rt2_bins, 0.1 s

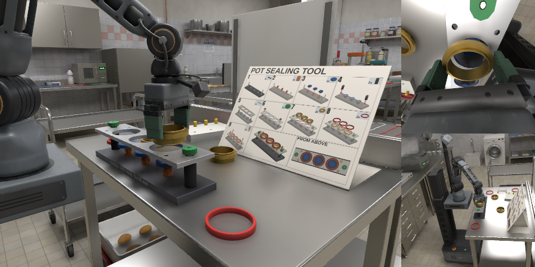R 345 -232 132, 0 0 -100, -94 -35 0, 89. Base. Camera 24 -754 273, 60 76 -24, 78 -62 -1

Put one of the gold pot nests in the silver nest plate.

0 127 128 128 128 128 128 36 128 128 128
